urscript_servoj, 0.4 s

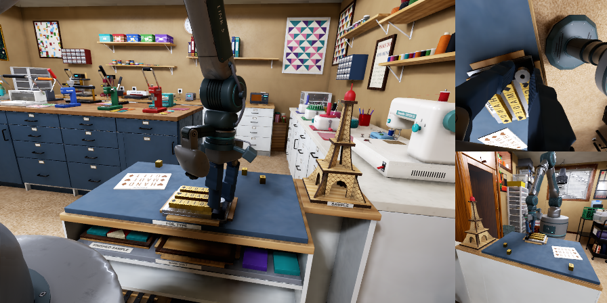R joints 8 32 124 2 28 -82, 453 -57 64, -6 3 -100, -95 30 6, 29. Torso joints 206. Base. Camera 11 -259 340, 89 35 -30, 38 -92 3
servoj([0.1447, 0.5511, 2.1588, 0.0370, 0.4910, -1.4388])
rq_move(173)
set_torso([0.206])
set_base([0.000, 0.000, 0.0000])

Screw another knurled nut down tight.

servoj([0.1379, 0.5480, 2.1642, -0.0994, 0.4692, -2.2230])
set_base([0.000, 0.000, 0.0001])
